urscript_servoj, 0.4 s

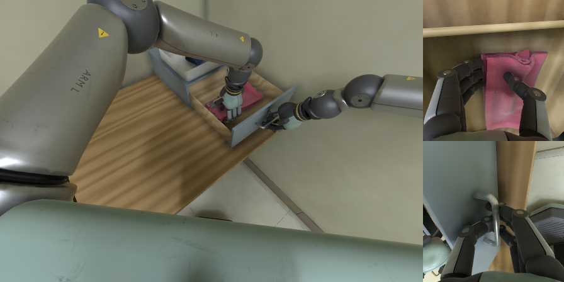R joints 107 55 -124 116 -35 -8 -80, 564 -175 65, 38 39 -84, -59 -59 -55, 0, tips 0 3 141, 23 -4 143, 0 12 148, -23 -5 144. L joints 106 -6 -128 72 -62 18 26, 610 0 42, 13 11 -98, 78 60 17, 36, tips 0 28 145, 23 -26 146, 0 -26 147, -23 -26 146. Torso joints 674. Base. Camera 126 7 586, 52 6 -85, 11 -99 0
servoj([1.8588, 0.9653, -2.1662, 2.0321, -0.6071, -0.1316, -1.3896]) # right
rq_move(255) # right
set_thumb([0.000, 0.003, 0.141]) # right
set_index([0.023, -0.004, 0.143]) # right
set_middle([0.000, 0.012, 0.148]) # right
set_ring([-0.023, -0.005, 0.144]) # right
servoj([1.8561, -0.1023, -2.2265, 1.2558, -1.0796, 0.3166, 0.4515]) # left
rq_move(181) # left
set_thumb([0.000, 0.028, 0.145]) # left
set_index([0.023, -0.026, 0.146]) # left
set_middle([0.000, -0.026, 0.147]) # left
set_ring([-0.023, -0.026, 0.146]) # left
set_torso([0.674])
set_base([0.000, 0.000, 0.0000])

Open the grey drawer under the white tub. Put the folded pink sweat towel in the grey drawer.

servoj([1.8643, 0.9736, -2.1657, 2.0326, -0.6116, -0.1249, -1.3899]) # right
rq_move(254) # right
set_thumb([0.000, 0.027, 0.121]) # right
set_index([0.023, -0.007, 0.142]) # right
set_middle([0.000, -0.013, 0.137]) # right
set_ring([-0.023, -0.011, 0.141]) # right
servoj([1.8393, -0.1074, -2.2331, 1.2427, -1.0723, 0.3077, 0.4497]) # left
set_index([0.023, -0.026, 0.147]) # left
set_base([0.000, 0.000, -0.0003])
